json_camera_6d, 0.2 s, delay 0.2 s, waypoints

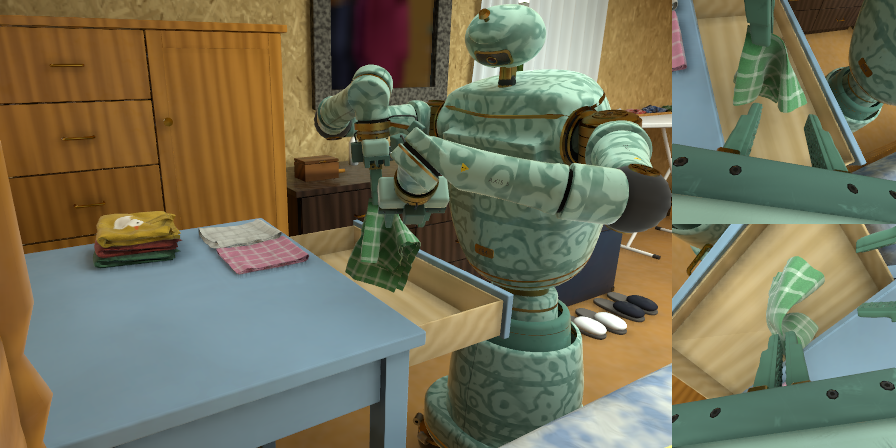R 83 -52 997, 9 95 30, 1 30 -95, 6. L 126 -7 911, 1 42 91, 100 -2 0, 49. Base. Camera 1204, -1 -95 -30
{"right": {"position": [0.083, -0.052, 0.997], "rotation": [0.996, -0.086, -0.018, 0.008, 0.302, -0.953], "gripper": 0.006}, "left": {"position": [0.126, -0.007, 0.911], "rotation": [-0.015, -0.908, 0.418, 1.000, -0.017, 0.000], "gripper": 0.049}, "base": [0.000, 0.000, 0.000]}

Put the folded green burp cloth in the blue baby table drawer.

{"right": {"position": [0.083, -0.053, 0.997], "rotation": [0.996, -0.086, -0.018, 0.009, 0.302, -0.953], "gripper": 0.007}, "left": {"position": [0.135, -0.004, 0.920], "rotation": [-0.091, -0.910, 0.405, 0.993, -0.051, 0.108], "gripper": 0.052}, "base": [0.000, 0.000, 0.000]}
